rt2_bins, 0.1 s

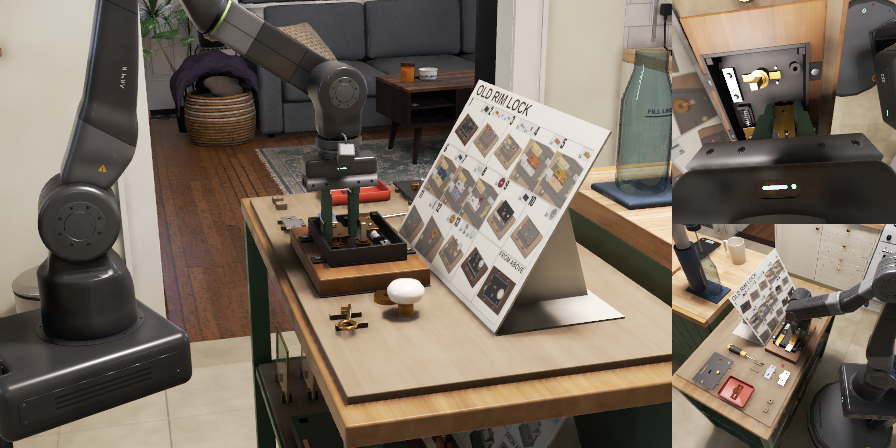R 406 -199 74, 0 0 -100, -91 42 0, 28. Base. Camera -429 -1302 542, 57 76 -31, 80 -61 -2

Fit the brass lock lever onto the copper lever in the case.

0 128 128 126 128 128 128 205 128 128 128
